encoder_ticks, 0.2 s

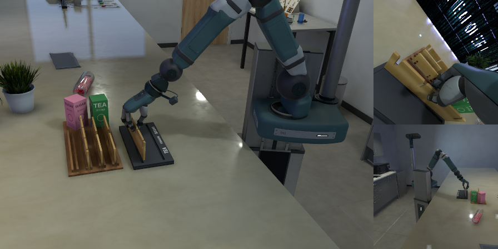R joints 81 23 118 0 -15, 149 -534 1086, -14 -8 -99, 35 -94 3, 2, tips 15 37 124, 25 53 126, 7 54 125. Torso joints 763. Base. Camera 1255 -344 1712, -88 -1 -48, -4 100 5
2972,2314,3386,2043,1882,2,15,37,124,25,53,126,7,54,125,763,0,0,2048

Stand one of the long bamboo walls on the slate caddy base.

2975,2325,3370,2066,1903,0,16,46,122,23,48,124,6,50,123,763,0,0,2048
